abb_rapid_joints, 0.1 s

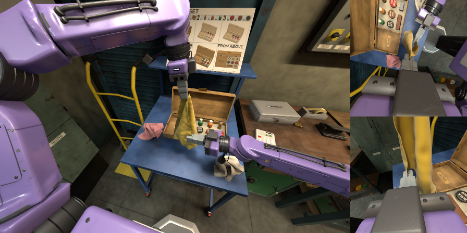R joints 100 51 69 123 1 -13 -90, 436 42 996, 14 96 -24, 99 -14 0, 2. L joints 152 23 53 85 4 -105 -7, 469 87 1186, 2 -17 -98, -99 -10 0, 2. Torso joints 691. Base. Camera 129 22 1411, 69 20 -69, 27 -96 0
T_ROB_R: MoveAbsJ [99.6,51.0,69.4,122.6,1.4,-12.6,-89.9], vmax, fine, tool0;
T_ROB_R: g_MoveTo 1.8;
T_ROB_L: MoveAbsJ [152.5,23.4,52.7,84.7,3.6,-104.6,-7.4], vmax, fine, tool0;
T_ROB_L: g_MoveTo 1.8;
Set_torso [691.2];
Set_base [0.0,0.0,0.0];

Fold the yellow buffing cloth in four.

T_ROB_R: g_MoveTo 0.4;
T_ROB_L: g_MoveTo 0.1;
Set_base [0.1,0.0,0.0];
